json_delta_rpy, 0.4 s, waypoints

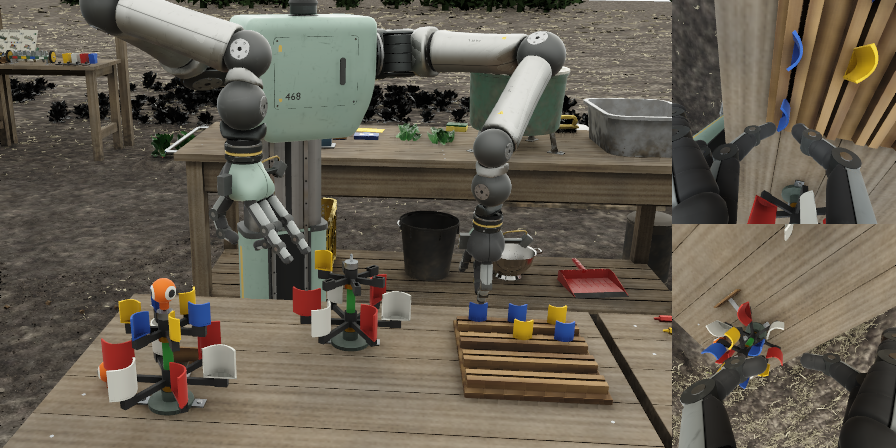R 554 -290 1134, -1 0 -100, 82 57 -1, 34, tips 0 -27 129, 23 102 129, 0 25 131, -23 101 131. L 478 232 938, -10 3 -99, 92 -39 -10, 17, tips 0 18 145, 23 -102 129, 0 -17 147, -23 -96 135. Base. Camera 1661 -599 1550, -87 37 -31, 39 92 1

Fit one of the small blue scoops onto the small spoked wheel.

{"right": {"position": {"x": 0.1, "y": 0.0, "z": 0.0}, "thumb": {"thumb_x": 0.0, "thumb_y": -0.2, "thumb_z": 0.1}, "index": {"index_x": 0.0, "index_y": -0.4, "index_z": 0.5}, "middle": {"middle_x": 0.0, "middle_y": 0.6, "middle_z": -0.4}, "ring": {"ring_x": 0.0, "ring_y": 2.2, "ring_z": -2.2}}, "left": {"position": {"x": -0.1, "y": 1.8, "z": -17.7}, "rotation": {"roll": 0.4, "pitch": -0.3, "yaw": 1.0}, "thumb": {"thumb_x": 0.0, "thumb_y": 0.5, "thumb_z": -0.5}, "index": {"index_x": 0.0, "index_y": 0.3, "index_z": 0.2}, "middle": {"middle_x": 0.0, "middle_y": 0.3, "middle_z": -0.3}, "ring": {"ring_x": 0.0, "ring_y": -4.0, "ring_z": -3.6}}, "base": {"forward": -0.1, "left": 0.1, "turn_left": 0.0}}
